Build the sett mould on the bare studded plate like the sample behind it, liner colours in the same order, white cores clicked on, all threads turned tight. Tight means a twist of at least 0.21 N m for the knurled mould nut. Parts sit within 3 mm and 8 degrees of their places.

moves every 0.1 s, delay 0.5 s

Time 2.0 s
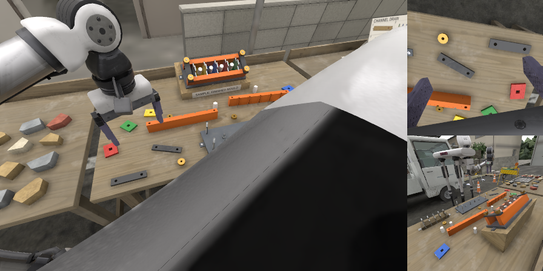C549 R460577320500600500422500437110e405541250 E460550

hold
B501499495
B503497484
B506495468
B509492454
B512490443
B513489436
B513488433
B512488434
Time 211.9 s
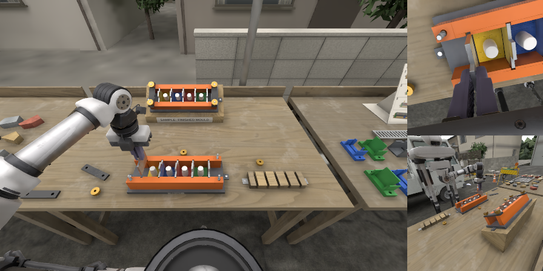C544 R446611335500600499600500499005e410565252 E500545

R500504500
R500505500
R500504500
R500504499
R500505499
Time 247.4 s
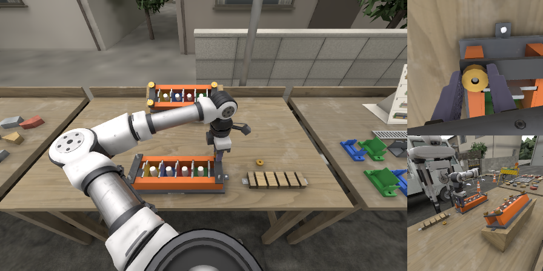C544 R515623346500600500498500400029e432571308 E500545

R501502500499553500500
R501502500500553500500
R501502500500553500500
R501501500500553500500
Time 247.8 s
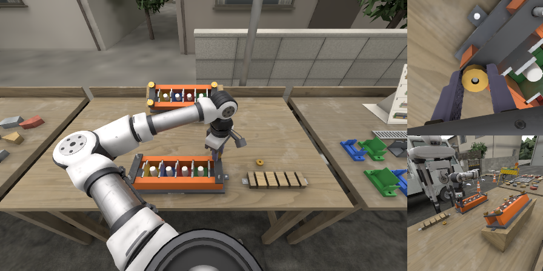C544 R515622346500600500427500431029e432574308 E500545

R501501500499554500500e500509502
R501501500499554500500
R501501500500549499510
R501501500500531499509
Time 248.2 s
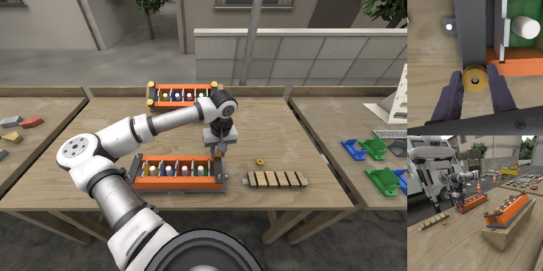C544 R515622346500600500400500502029e433576308 E500545

hold
hold
R501501500500501500500
hold
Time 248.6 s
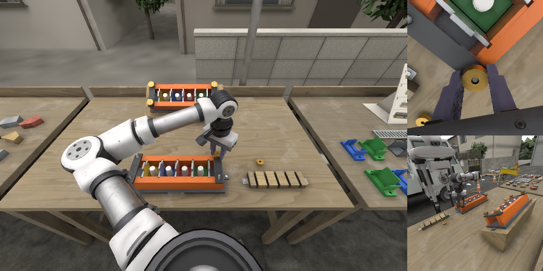C544 R514622346499600500431500572029e433578309 E500545

R500500500500496500500
R500500500500477500500
R500500500500457500500
R499500500500448500500
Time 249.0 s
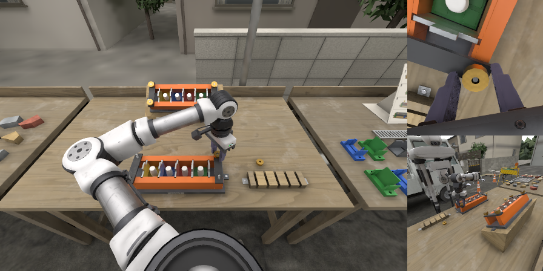C544 R515622346500600500445500584038e433579309 E500545

R499500500500446500500
R500500500500445500500e500498500
R500500500500445500500
R500500500500446500500
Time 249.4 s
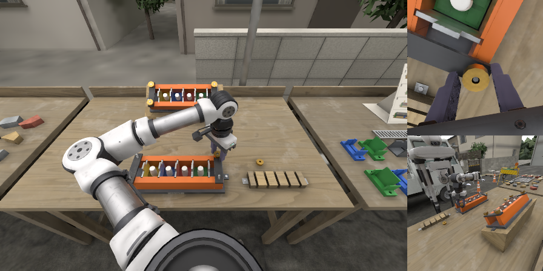C544 R515623346500600500428500569038e433578309 E500545

R500500500500446500500
R500500500500446500500
R500500501500446500500
R500500501500446501500
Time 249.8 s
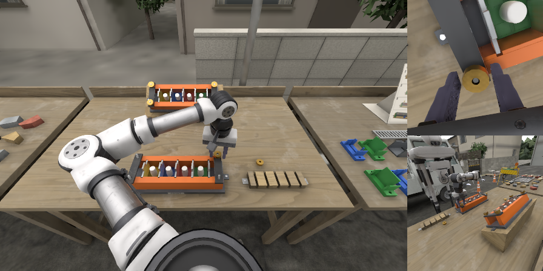C544 R515623346500600500400500495038e433577308 E500545

R500500500500445501500
R500500500501445500500
R500500500501446500500
R499500499500446500500
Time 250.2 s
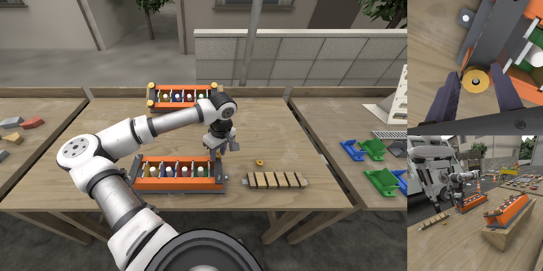C544 R515624346500600499435500424038e432574308 E500545

R500500500500446500500
R500500500500446500500e501493499
R500500500500445500500
R500500500501445500500
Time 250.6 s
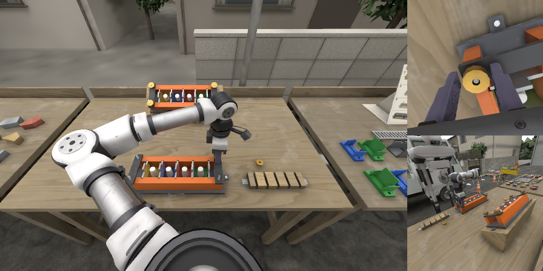C544 R515624346500600500511500401038e432570307 E500545

R500500500501446501500
R500500499500446500500e501492499
R500500500500446500500
R500500500500446500500
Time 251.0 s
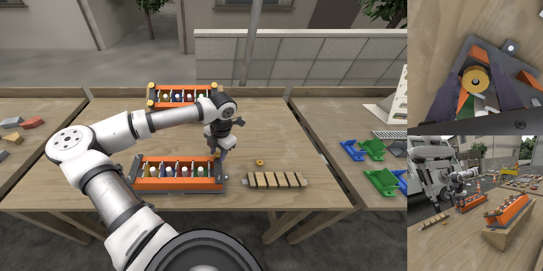C544 R514623346500600499580500439038e432566307 E500545

R500500500500445500500
R500500500500445500500
R500499500500446500500
R500500499500446500500e502489498
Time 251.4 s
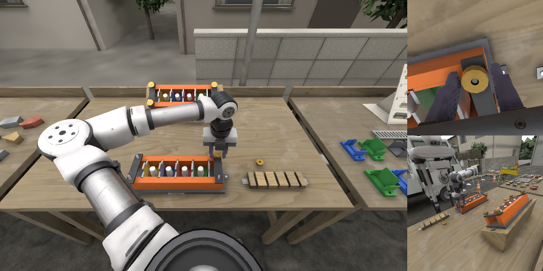C544 R515623346500600500599500517038e433562306 E500545

R500500500500449501485
R500500500500467501500
R500500500500486500500
hold
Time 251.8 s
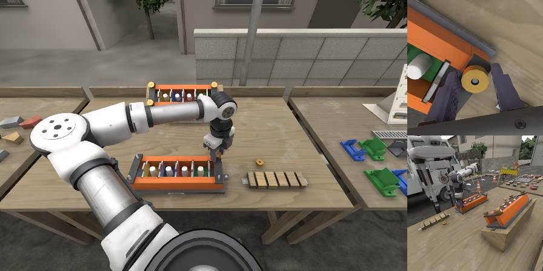C544 R515623346500600500555500583038e433556305 E500545

hold
hold
R500500500500500500495
hold
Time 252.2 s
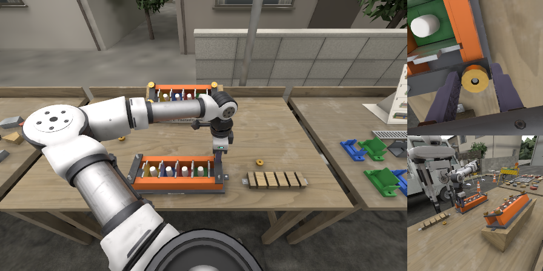C544 R515623346499600500499500600031e434553305 E500545

hold
R500500500500523500500
R500500500500545500500
R500500500500554500500e496516502
R500500500500554500500
R500500500499554499500
R500500500499554499500
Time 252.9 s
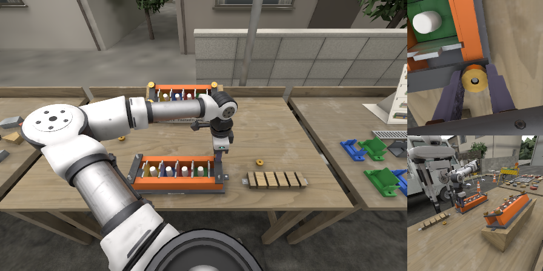C544 R515623346500600500501500600027e434553305 E500545

R500500500500555500500
R500500501500555500500e498514502
R500500501500554500500
R500500501500554500500
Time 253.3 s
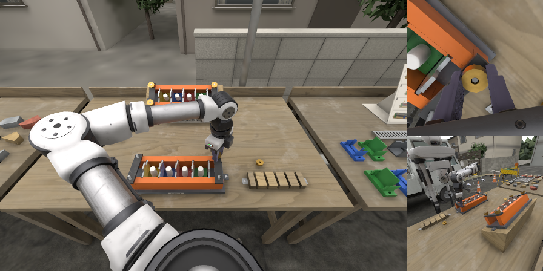C544 R515623345500600500572500569027e433559306 E500545

R500500501499555499500
R500500501499555499500
R501500501500554500500e500511502
R501500501500554500500
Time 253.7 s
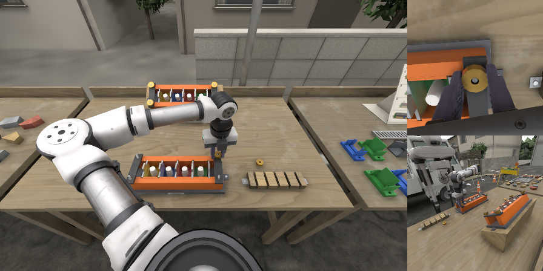C544 R514623346500600500600500495027e432564307 E500545

R501500501499555499500
R501500501499555499500
R501500501500554499500
R501500500500554500500
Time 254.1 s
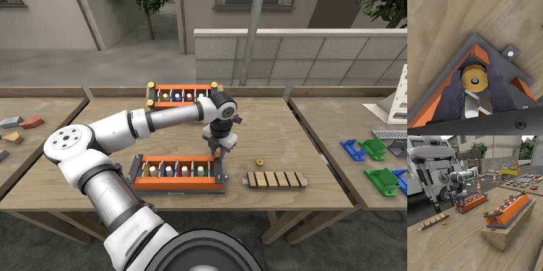C544 R514623346500600500564500424027e432568307 E500545

R501500500499554500500e502510503
R501500500499555499500
R501500500499555500500
R501500500499554500500
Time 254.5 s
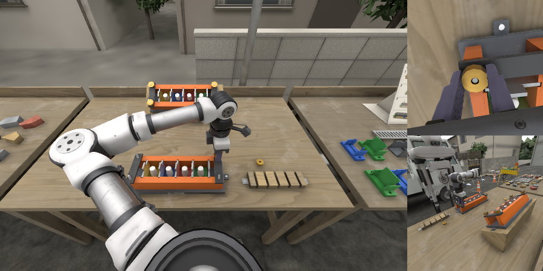C544 R514623346500600500488500401027e432571307 E500545

R501500500499554499500
R501500499500555500500
R501500499500555500500
R501500499499555500500e501507502
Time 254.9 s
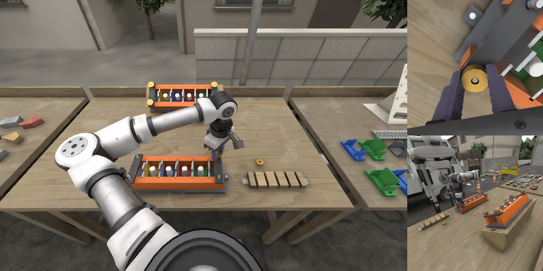C544 R514623346500600500420500440027e433575308 E500545

R501500499499554500500
R501500499499550499511
R500500499499532499500
R500500499500512500500
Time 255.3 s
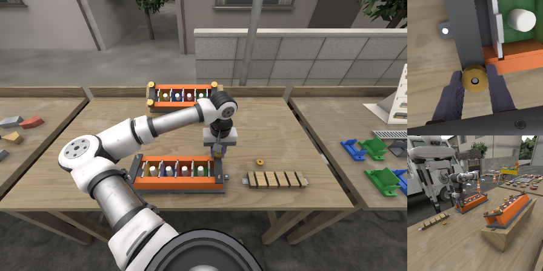C544 R514623346499600500402499518027e433577308 E500545

hold
hold
hold
R500500500499496500500
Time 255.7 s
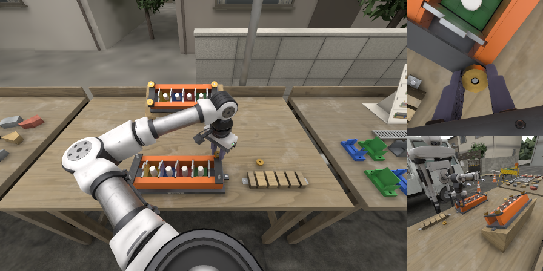C544 R515623346500600500440500580027e433579308 E500545

R500500500500478500500
R500500500500459500500
R500500500500450500500e499498501
R500500501500448500500
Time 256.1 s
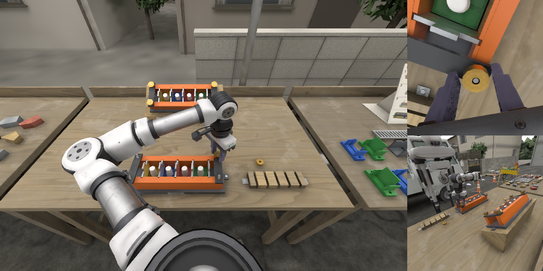C544 R515623345500600500444500583038e433579308 E500545

R500500501500448500500
R500500500500448500500
R500500500500448500500
R500500500500448501500
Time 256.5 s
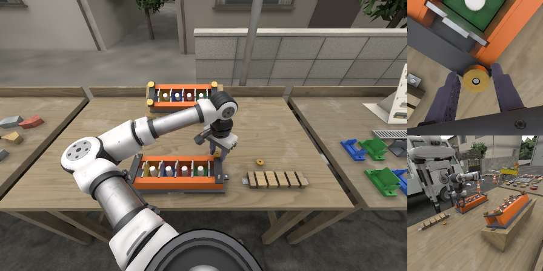C544 R515623345500600500415500553038e433578308 E500545

R500500500500448501500
R500500500501448500500e498497498
R500500500501448500500
R500500500500448500500
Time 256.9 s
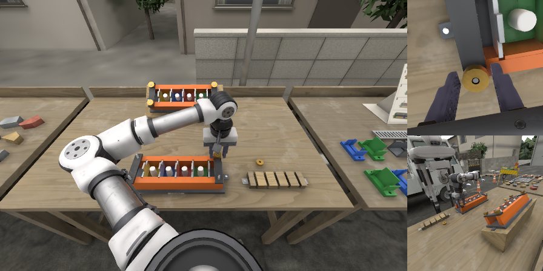C544 R515623346500600499402500478038e432576308 E500545

R500500500500448500500
R500500500500448500500
R500500500500448500500
R499500500501448500500e499495498
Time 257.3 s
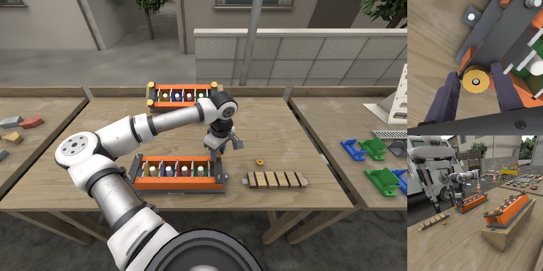C544 R515623346500600500446500416038e432573308 E500545

R500500500501448500500
R500500500500448500500
R500500500500448500500
R500500500500448500500
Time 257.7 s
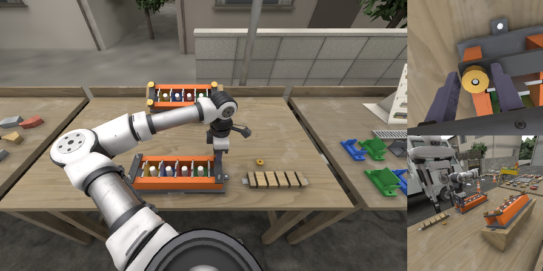C544 R515623346500600499521499402038e432569307 E500545

R500500500500448500500
R500500500500448501500
R500500500500448501500e500491499
R500500499500448500500
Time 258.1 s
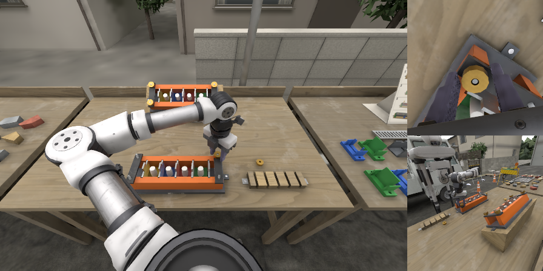C544 R514623346500600500584500446038e432566307 E500545

R500500499500448500500
R500500500501448500500
R500500500501448501500
R500500500500451500485
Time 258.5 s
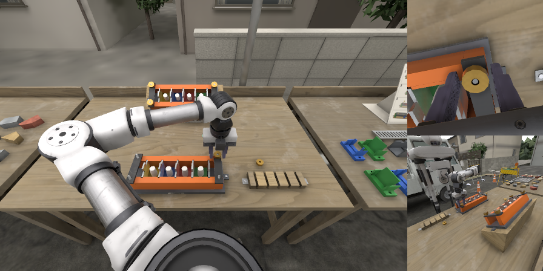C544 R514623346500600500598500520038e433562306 E500545

R500500500500468500500
R500500500500486500500
hold
hold
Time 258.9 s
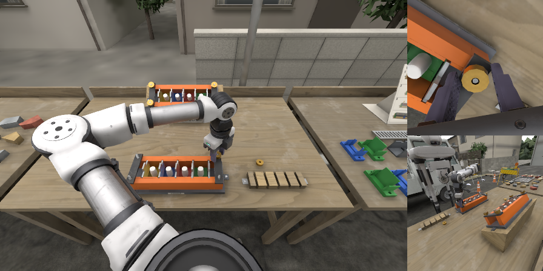C544 R514623346500600500555500583038e433557305 E500545

hold
hold
R500499500500500500495
hold
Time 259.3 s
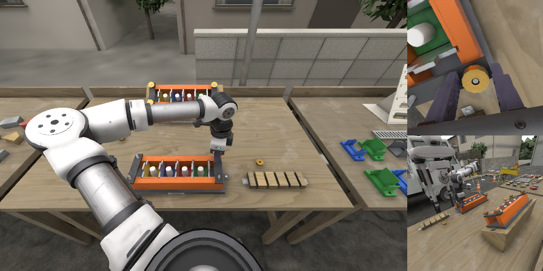C544 R515624345500600500518500598034e434555305 E500545

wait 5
R500499500500522500500e498509501
R500499500500544500500
R499499500499552500500
R499499500499552500500
R500499500500552500500
R500499500500553500500e499512502
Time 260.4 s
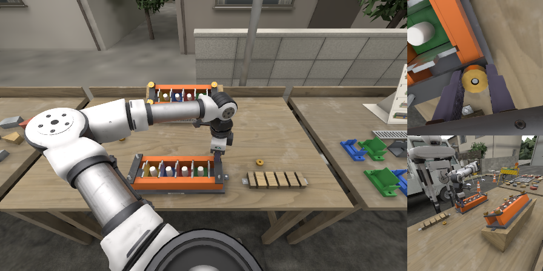C544 R514623346500600500530500595027e433556305 E500545

R500499500500553500500
R500499501500552500500
R500499501499552500500
R500499501500553500500
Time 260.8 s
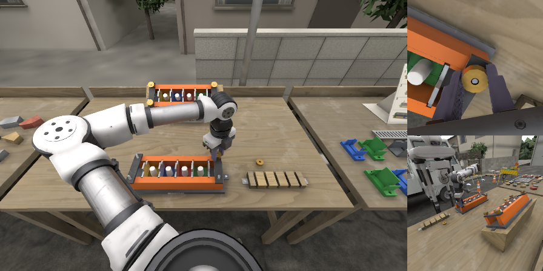C544 R514623345500600500589500546027e433561306 E500545

R500499501500553500500e500511502
R500499501500552500500
R500499501500552500500
R501499501500553500500
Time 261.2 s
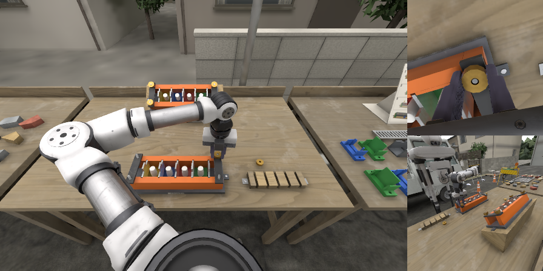C544 R514623346500600500595500470027e432565307 E500545

R501499501500553500500
R501499501499552500500e500510502
R501499500499552500500
R501499500500553500500
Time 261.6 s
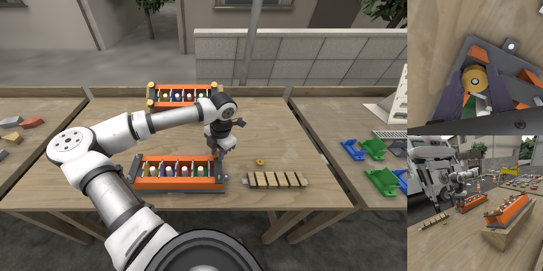C544 R514623346500600500546500411027e432569307 E500545

R501499500500553500500
R501499500499552500500
R501499500499552500500
R501499500499553500500e501509502
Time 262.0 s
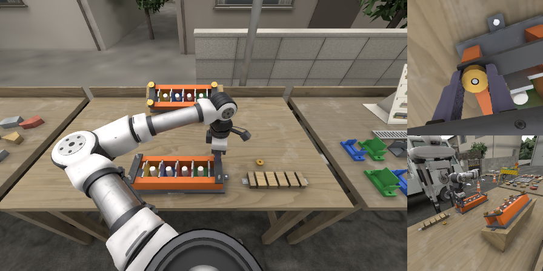C544 R514624346500600500470500405027e432573308 E500545

R501499500499553500500
R501499499500553500500
R501499499500553500500
R501499499499552500500
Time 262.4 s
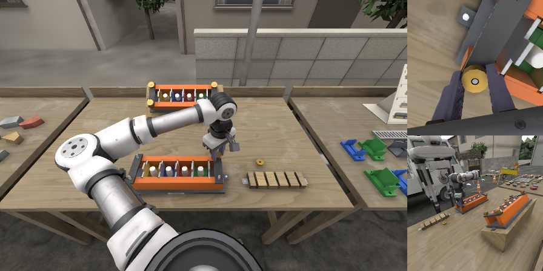C544 R514624346500600500411500454027e432575308 E500545

R501499499499552500500
R500499499500549500511e500506500
R500499499500531500500
R500499499499511500500
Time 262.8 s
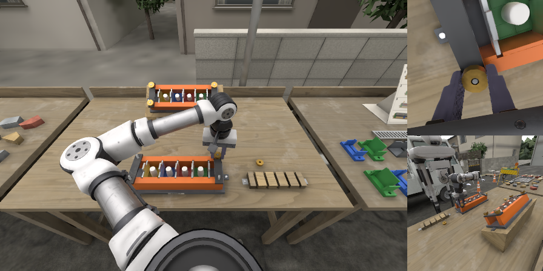C544 R514624346500600500405500531027e432578308 E500545

hold
R500499500500500500500
hold
R500500500500496500500
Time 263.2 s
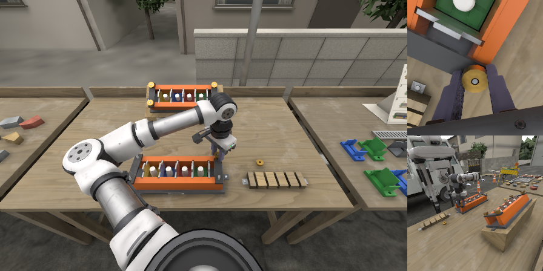C544 R514624346500600500443500582027e433580308 E500545

R500500500500478500500
R500500500500459500500
R500500500500450500500
R500500500500448500500
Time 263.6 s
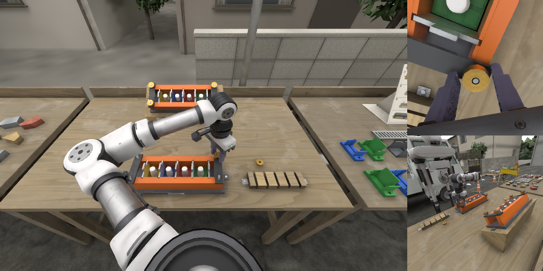C544 R514624346500600500444500583038e433580308 E500545

R500500500500448500500
R500500500500448500500
R500500500500448500500e499497499
R500500500500448500500
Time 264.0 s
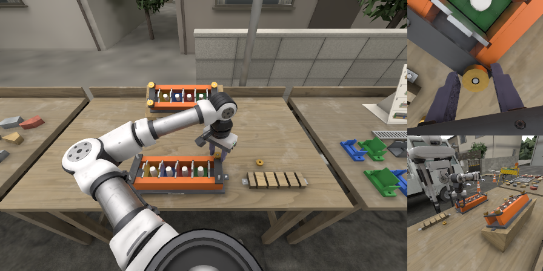C544 R515624346500600500411500545038e433578308 E500545

R500500501500448500500
R500500501501448500500
R500500500501448500500
R500500500500448500500e500497500
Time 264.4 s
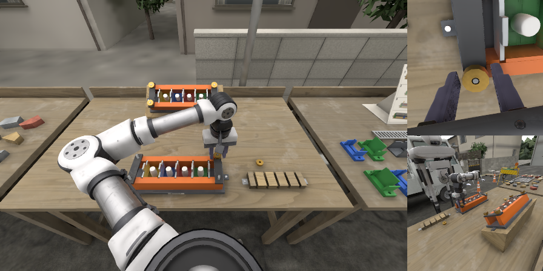C544 R515623346500600500405500469038e432576308 E500545

R500500500500448500500
R500500500500448500500
R500500500500448500500
R500500500500448500500
